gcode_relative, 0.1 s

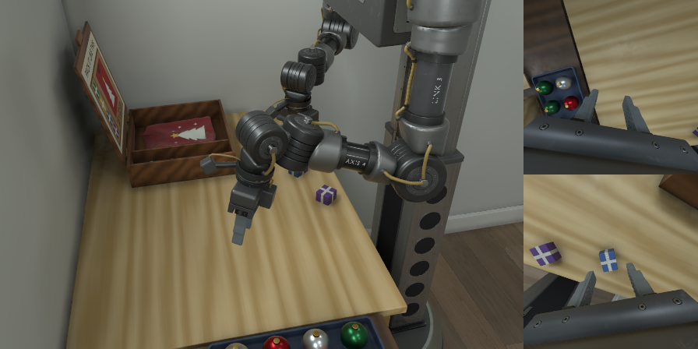R 185 -137 851, 0 -1 -100, 56 -83 1, 56. L 423 279 952, 21 0 -98, -49 -87 -10, 44. Base. Camera 545 1004 1610, -18 -79 -58, -97 24 -2

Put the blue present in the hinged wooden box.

T1 G91 G1 X-1.0 Y0.7 Z-5.6
